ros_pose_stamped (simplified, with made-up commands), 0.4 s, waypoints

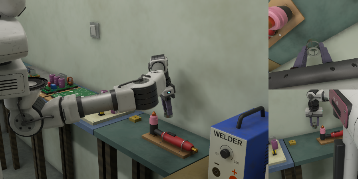R 841 191 912, 19 -2 -98, 11 99 1, 33. Camera 139 -1044 1467, 38 87 -31, 91 -41 -2
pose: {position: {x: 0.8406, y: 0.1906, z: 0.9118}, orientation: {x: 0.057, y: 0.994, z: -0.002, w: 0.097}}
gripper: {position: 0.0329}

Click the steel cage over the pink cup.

pose: {position: {x: 0.7817, y: 0.1624, z: 0.9805}, orientation: {x: 0.058, y: 0.994, z: -0.002, w: 0.096}}
gripper: {position: 0.0274}
